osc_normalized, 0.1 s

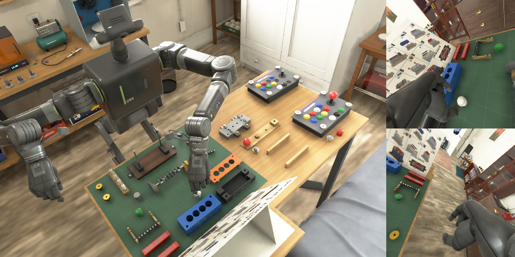R 371 -460 992, 0 0 -100, 95 -30 0, 19, tips 14 23 124, 15 71 126, 6 43 74, -10 41 66, -22 39 60. L 584 -78 873, 0 0 -100, -71 70 0, 22, tips 15 -21 124, 15 -73 125, 6 -43 74, -10 -40 66, -21 -39 59. Base. Camera 1076 -390 1735, -59 40 -70, 64 77 -10

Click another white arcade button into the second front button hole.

[0.000, 0.000, 0.000, 0.000, 0.000, 0.000, 0.61, 0.000, 0.000, 0.000, 0.000, 0.000, 0.000, 0.000, 0.000, 0.000, 0.000, 0.000, 0.000, 0.000, 0.000, 0.000, 0.001, -0.001, -0.048, 0.000, 0.000, 0.000, 0.55, 0.000, 0.000, 0.000, 0.000, 0.000, 0.000, 0.000, 0.000, 0.000, 0.000, 0.000, 0.000, 0.000, 0.000, 0.000, 0.000, 0.000, 0.000]
